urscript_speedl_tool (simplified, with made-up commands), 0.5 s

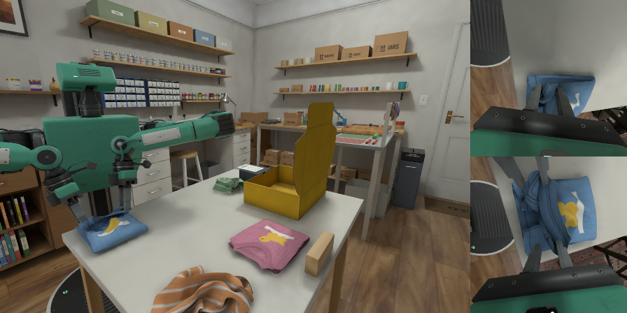R -460 353 598, 33 94 1, 72 -24 -65, 31. L -380 353 697, 6 95 -30, 71 -26 -66, 30. Base. Camera 401, 0 25 97, 100 0 0

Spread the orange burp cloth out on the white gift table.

right: speedl(in_tool([0.023, 0.028, -0.093, 0.22, -0.02, 0.05]), a=5)
right: rq_move(184)
left: speedl(in_tool([-0.017, 0.030, -0.092, 0.22, -0.02, -0.04]), a=5)
left: rq_move(186)
set_base([0.000, 0.000, 0.000])
